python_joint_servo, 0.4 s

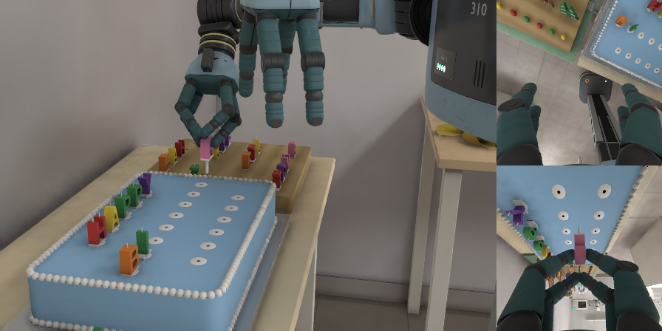R joints 83 61 -82 116 -83 58 75, 480 -115 1054, 23 54 -81, -92 39 1, 8, tips 18 -11 130, 19 13 130, -19 5 128, -19 -5 128. L joints 130 50 -109 100 -64 98 -42, 452 224 1185, 0 0 -100, 0 -100 0, 112, tips 19 66 131, 19 -66 131, -19 -66 131, -19 66 131. Torso joints 747. Base. Camera 603 815 1314, -19 -93 -31, -98 20 1
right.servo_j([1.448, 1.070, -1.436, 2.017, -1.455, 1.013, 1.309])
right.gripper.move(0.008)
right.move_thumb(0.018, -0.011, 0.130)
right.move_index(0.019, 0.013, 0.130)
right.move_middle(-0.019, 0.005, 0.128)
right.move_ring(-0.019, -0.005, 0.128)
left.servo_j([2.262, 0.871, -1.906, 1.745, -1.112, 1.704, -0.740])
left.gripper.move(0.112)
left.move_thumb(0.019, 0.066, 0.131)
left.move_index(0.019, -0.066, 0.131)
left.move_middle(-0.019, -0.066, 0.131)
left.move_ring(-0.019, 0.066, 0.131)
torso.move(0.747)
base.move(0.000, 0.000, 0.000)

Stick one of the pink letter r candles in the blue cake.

right.servo_j([1.471, 0.653, -1.455, 1.667, -1.541, 1.009, 1.390])
right.gripper.move(0.000)
right.move_thumb(0.018, 0.006, 0.122)
right.move_index(0.019, -0.014, 0.115)
right.move_middle(-0.019, -0.014, 0.116)
right.move_ring(-0.019, 0.014, 0.116)
left.servo_j([2.262, 0.872, -1.905, 1.746, -1.111, 1.704, -0.740])
